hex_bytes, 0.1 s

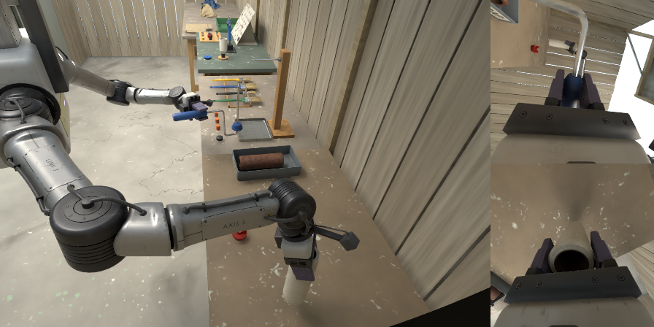R 157 545 350, 33 94 -10, -29 0 -96, 57. L -142 542 979, 64 -2 -77, 0 -100 3, 28. Base. Camera 753, 3 62 78, 100 -4 0

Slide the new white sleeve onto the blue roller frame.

8197696DA8228047AB7ED800800800800800800FDE800800800
